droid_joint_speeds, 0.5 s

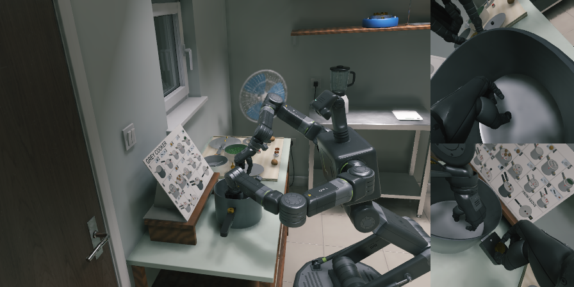R joints 136 32 -110 116 79 -69 82, 499 -73 132, 0 0 -100, 100 8 0, 8, tips 15 31 124, 15 64 125, 6 43 67, -10 40 59, -21 40 54. L joints 98 29 -84 85 101 -70 -33, 540 53 22, 0 15 -99, -6 99 15, 19, tips 15 -23 125, 15 -70 125, 6 -43 75, -10 -40 66, -22 -39 60. Torso joints 156. Base. Camera 605 1408 911, 1 -93 -38, -100 2 -7

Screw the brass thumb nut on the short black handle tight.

[0.00, -0.67, -0.12, -0.67, 0.67, -0.97, 1.70, 1.00, -0.002, -0.018, 0.007, -0.004, 0.021, 0.008, 0.000, 0.002, -0.005, -0.001, 0.003, -0.005, -0.001, 0.001, -0.005, 0.00, 0.00, 0.00, 0.00, 0.00, 0.00, 0.00, 0.74, 0.000, 0.000, 0.000, 0.000, 0.000, 0.002, 0.000, 0.000, 0.000, 0.000, 0.000, 0.000, 0.000, 0.000, 0.000, 0.000, 0.000, 0.000, 0.000]
